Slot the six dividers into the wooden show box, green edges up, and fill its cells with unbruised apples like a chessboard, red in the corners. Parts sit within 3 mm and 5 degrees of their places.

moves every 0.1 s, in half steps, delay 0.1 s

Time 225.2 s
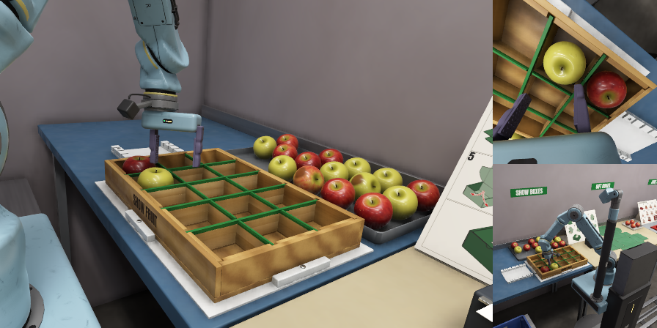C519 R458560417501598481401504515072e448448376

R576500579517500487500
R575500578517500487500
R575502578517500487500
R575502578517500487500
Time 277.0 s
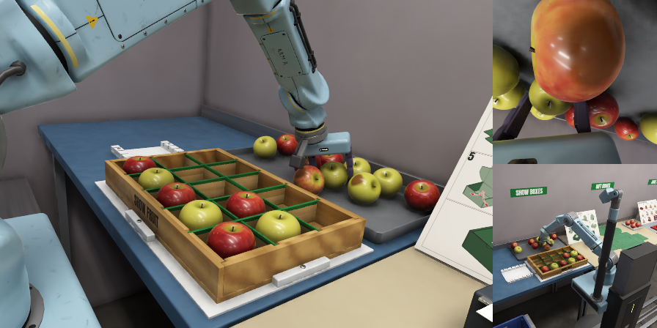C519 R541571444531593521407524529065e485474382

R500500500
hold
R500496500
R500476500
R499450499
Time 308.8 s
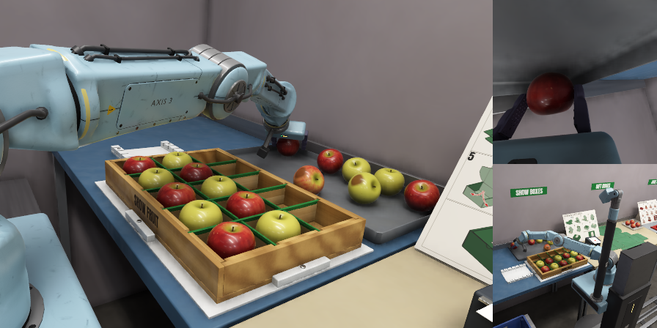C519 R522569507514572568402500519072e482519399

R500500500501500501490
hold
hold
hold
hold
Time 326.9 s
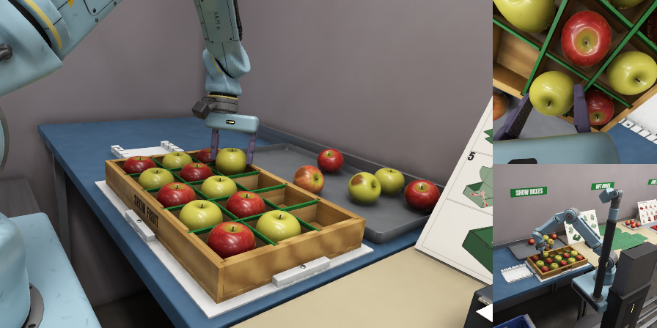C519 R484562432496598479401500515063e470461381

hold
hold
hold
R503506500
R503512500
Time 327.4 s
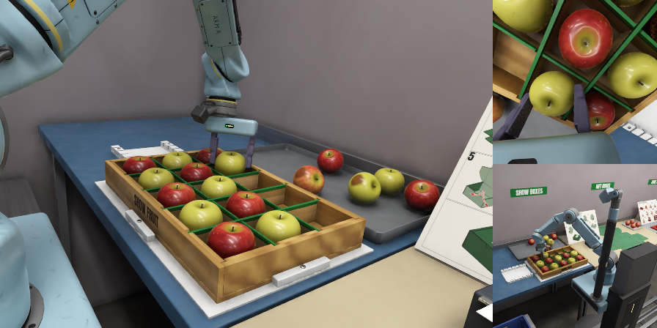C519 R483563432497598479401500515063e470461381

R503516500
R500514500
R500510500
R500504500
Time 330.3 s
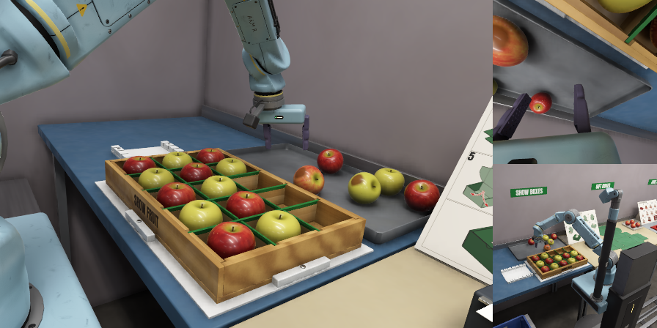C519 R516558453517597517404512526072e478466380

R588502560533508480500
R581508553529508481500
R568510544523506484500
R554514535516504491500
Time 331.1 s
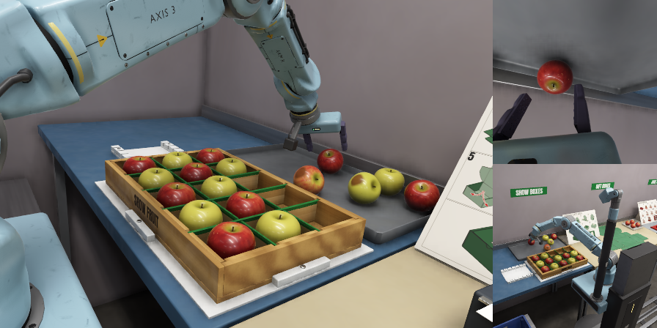C519 R541561469535585540409520536072e486482386

hold
hold
R507514507
R514530515
R519540518
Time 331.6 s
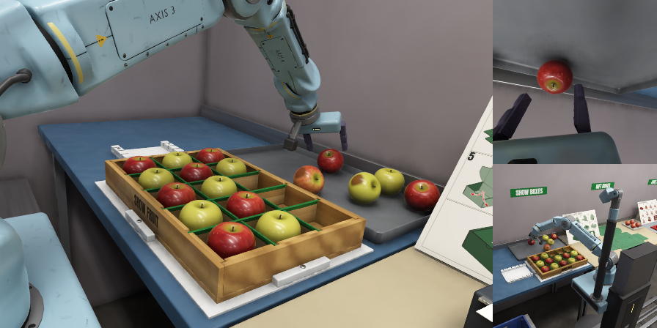C519 R541562470535585540409520536072e487483386

R518536516
R512526510
R508514506
hold
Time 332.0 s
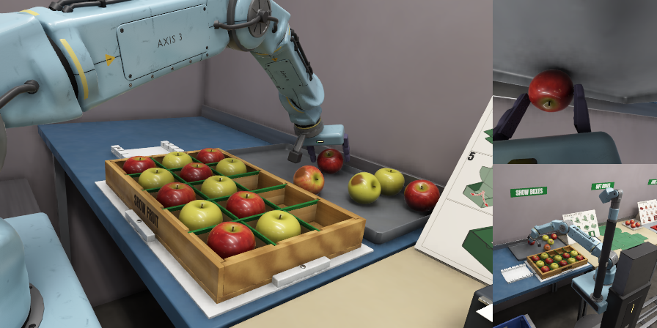C519 R545570473535585540409520536072e489493389

R500502500
R500502500500500500490
R500500500
hold
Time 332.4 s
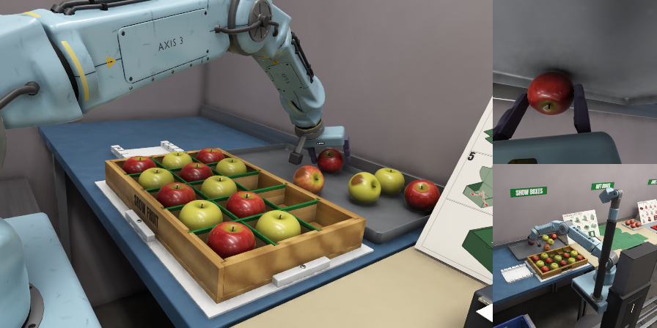C519 R545570473535585540409520536071e489494389

R500500500500500500494
hold
hold
R499476501
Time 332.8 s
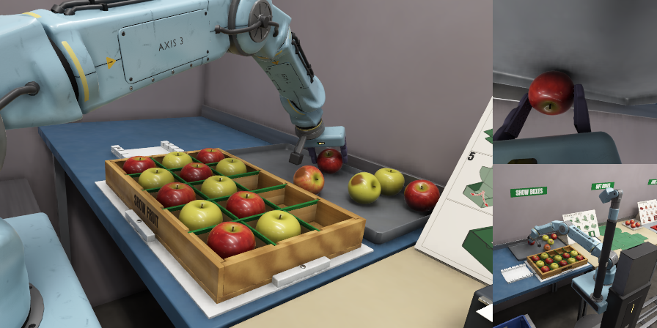C519 R546570473535585540409520536064e489494389

R496450498
R486422485494498505500
R472414466488494511500
R451432442484492512500
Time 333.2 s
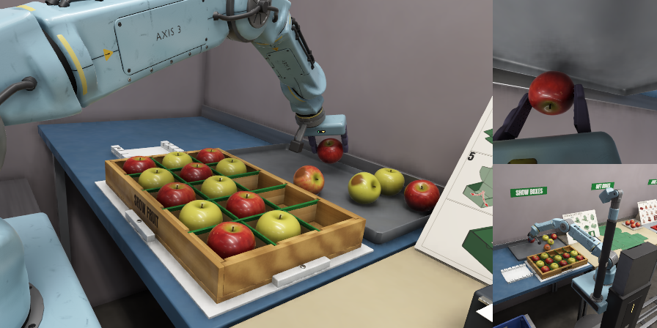C519 R544561472533586539409519536064e489487387

R434458422483492513500
R425484414481494515500
R424496409481494515500
R423502408481492515500
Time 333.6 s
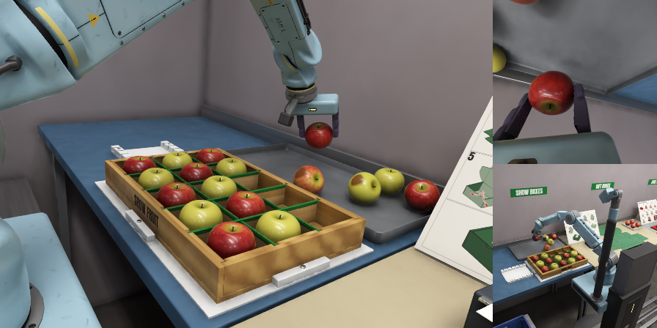C519 R531551457523593529405514529064e485468378

R423502408481492515500
R423502411480492513500
R420502408480492513500
R420504408480492513500
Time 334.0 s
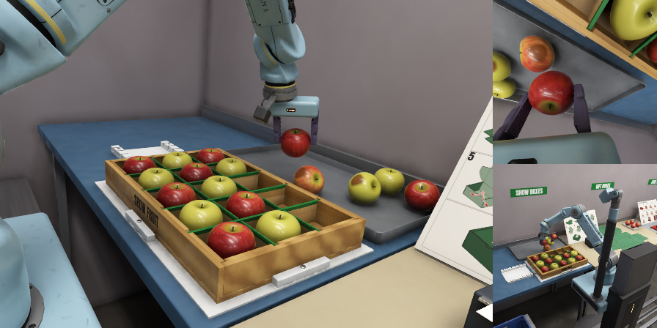C519 R515551438512598517403508522064e480455369

R427510412480492513500
R439530425483494511500
R454546444486496508500
R472552466
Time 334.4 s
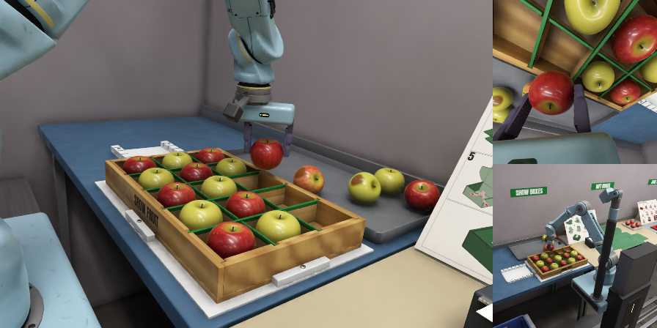C519 R501553421503600505401502517064e476448362

R488546484
R497526494
R499510499
hold
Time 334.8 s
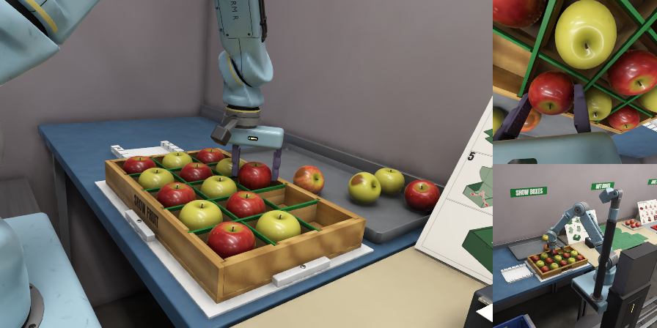C519 R496563415500600500401500515064e477450365

hold
hold
R500506500
R501514501
R501518501
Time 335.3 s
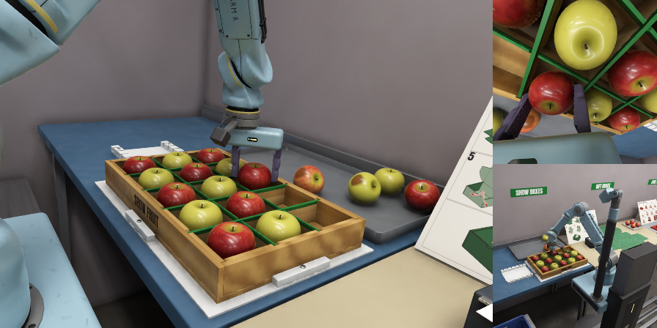C519 R496564415500600500401500515064e477451366

R500514500
R500508500
R500504500
R500502500
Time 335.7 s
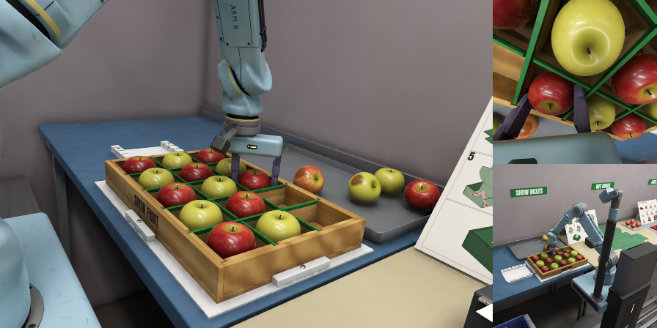C519 R496567415500600500401500515064e478452367

hold
hold
R500500500
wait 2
R501500501
R501500501500500500510
R500500500500500500505
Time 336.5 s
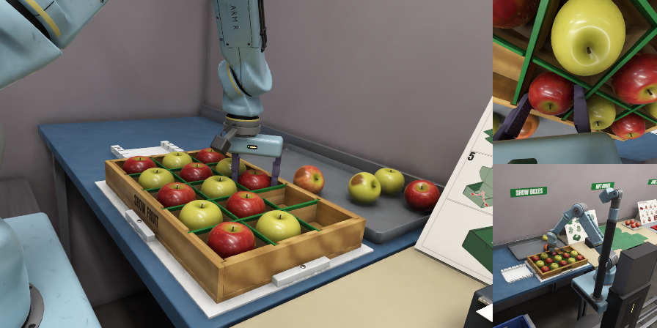C519 R496567415500600500401500515064e478453367

hold
hold
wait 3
R497494500
R497476500
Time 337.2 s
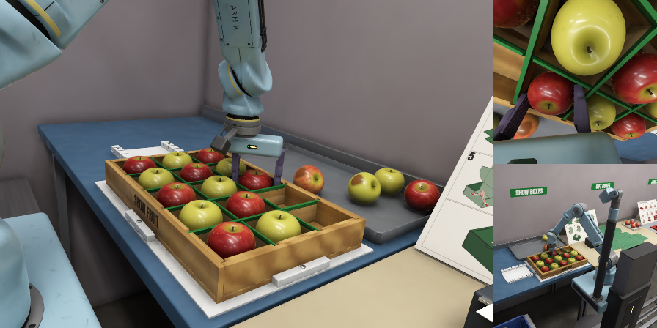C519 R496567415500600500401500515069e478453367

R503460500
R527452508503502500500
R553458519506504500503
R580476527508506500500
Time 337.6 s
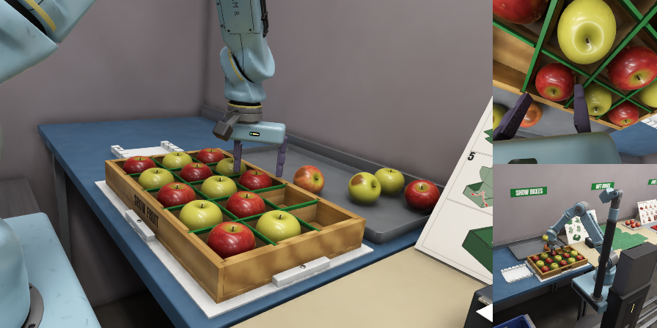C519 R497561416500600501401500515069e477449364

R594492533511510500500
R601502535513512499500
R602500536513512499500
R603500535513512499500
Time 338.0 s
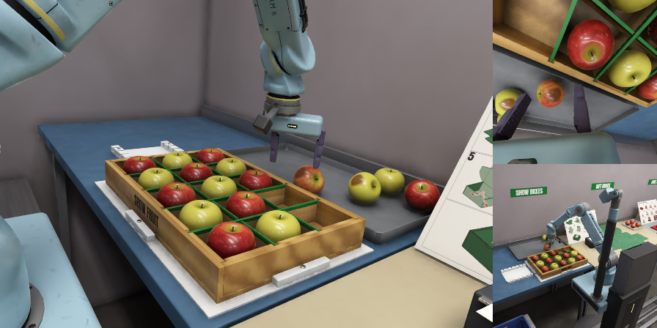C519 R517557423501600509403499522072e486455362

R602500534514510498500
R603500535514510498500
R602500536513512496500
R600502538513512496500
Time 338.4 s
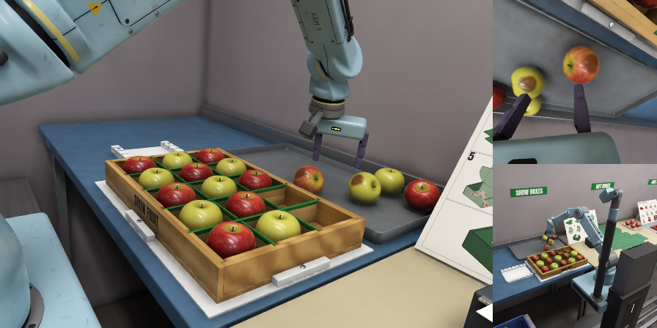C519 R540556430503598518405497530072e498466363

R598502535513512496500
R589502529513510496500
R575504526510508496500
R559508522506506497500
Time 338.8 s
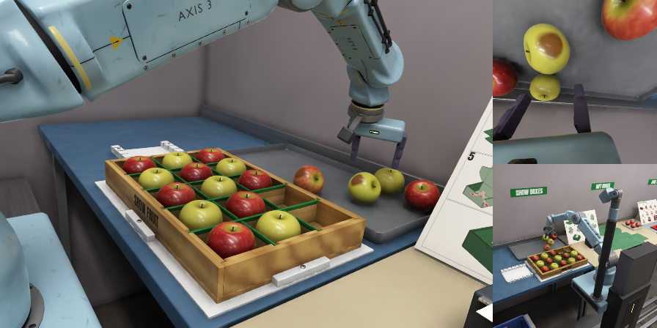C519 R561557437507596527407496538072e506481366

R543512517504504499500
R522508509
hold
hold
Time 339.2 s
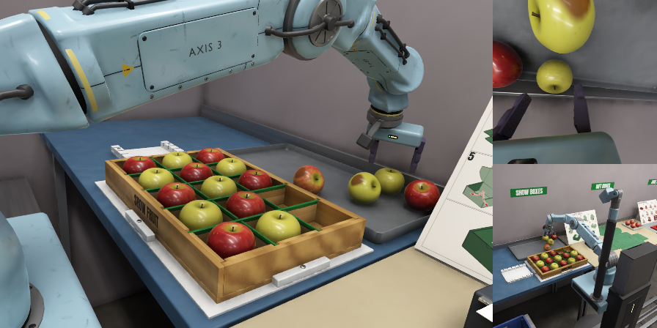C519 R570559441508595530409496540072e510493369

hold
hold
R503514506
R505532512
R505544514
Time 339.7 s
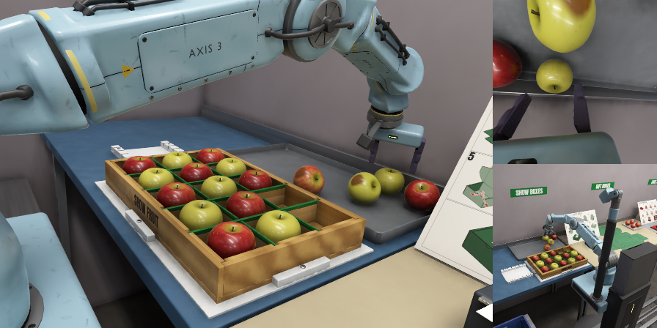C519 R570559441509595530409496540072e510494369

R505542512
R507528507
R506516503
hold
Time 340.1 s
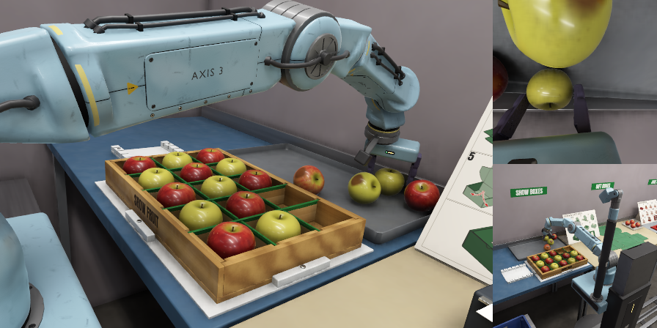C519 R571567444509595530409496540072e511503372

hold
R500498500500500500490
hold
hold
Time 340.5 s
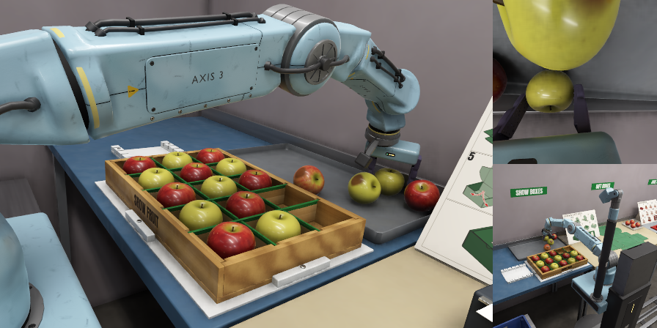C519 R572568444509595530409496540069e511504372

R500500500500500500494
hold
hold
R499480501
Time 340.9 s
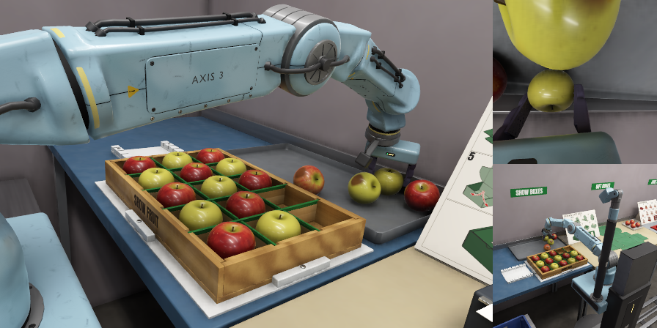C519 R572568444509595530408496540064e511504372

R497456500
R488426490500498497500
R474414481500494497500
R459432470499492499500
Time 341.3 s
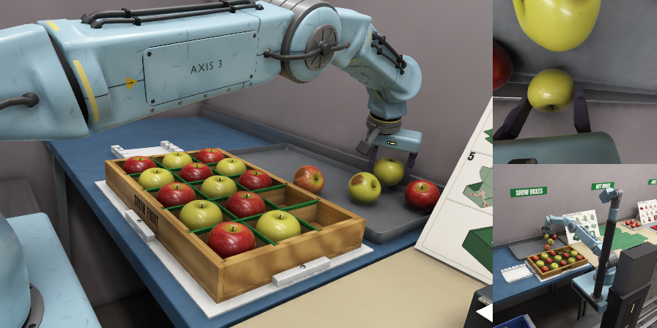C519 R571562444509595530408496540064e510496371

R450464464500492500500
R444480460500494500500
R434486452499492499500
R423496446499492499500
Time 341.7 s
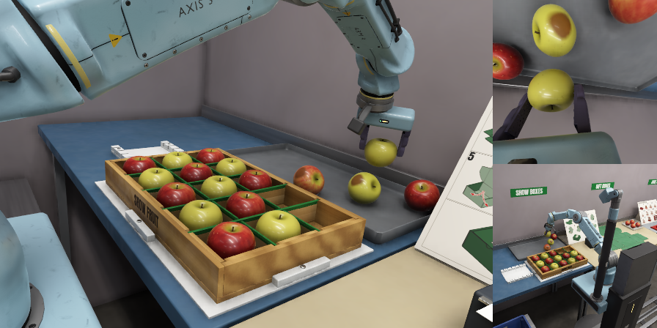C519 R561550436508595530406497535064e505475362

R419500442500492500500
R415500440500490500500
R413500439497490500500
R412500437497490500500
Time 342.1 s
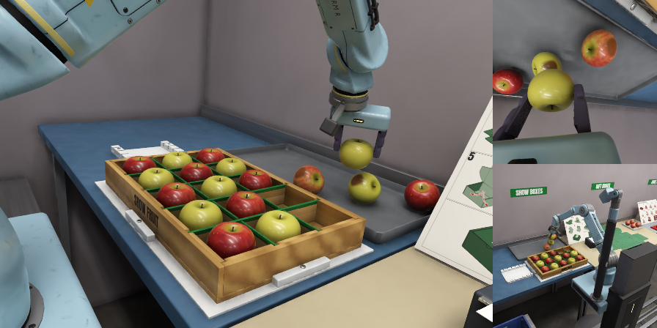C519 R543549424507595531404498529064e498458352

R410500436499490499500
R412500437499490499500
R412508440499490499500
R415518440500490500500
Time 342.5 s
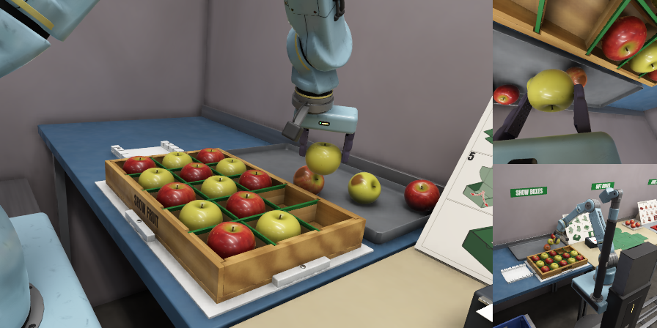C519 R524549410506595531402500522064e489445344

R434534452500492500500
R456550467500494500500
R475556482
R490548493
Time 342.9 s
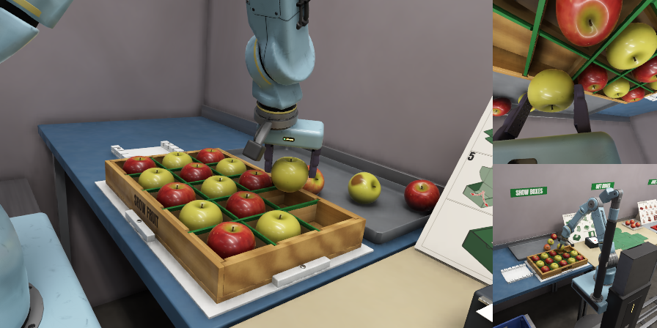C519 R510556400505595531401500516064e486442341

R496528498
hold
R500500500
hold
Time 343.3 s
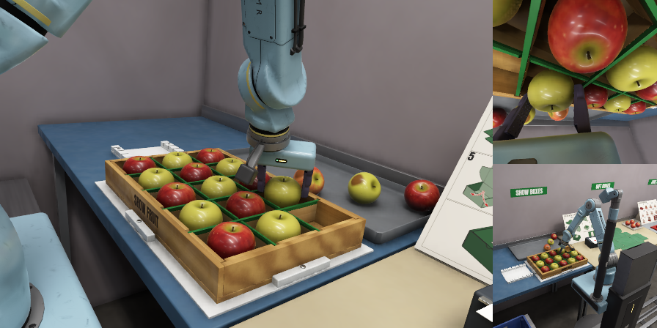C519 R508563399505595531401500515064e489445344

hold
hold
R501506499
R503514500
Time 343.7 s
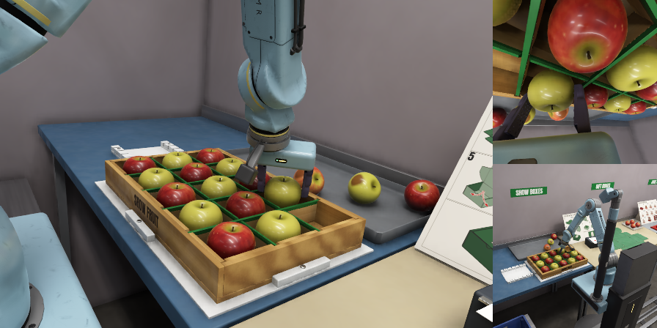C519 R508563399505595531401500515064e489445344

R500516500
R500514500
R500510500
R500506500
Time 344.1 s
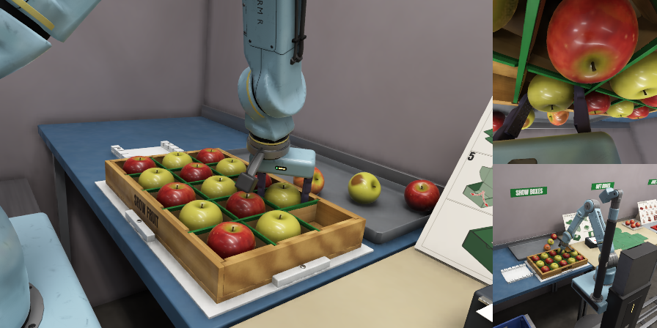C519 R508566399505595531401500515064e490447345

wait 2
R500500500500500500500
hold
R501500501
hold
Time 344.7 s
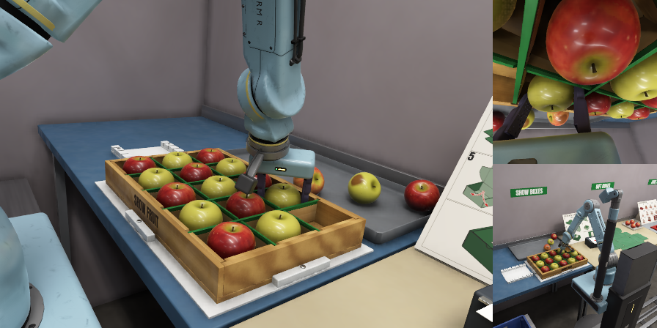C519 R508567399505595531401500515064e490447346

R500500500500500500510
R500500500500500500505
hold
hold
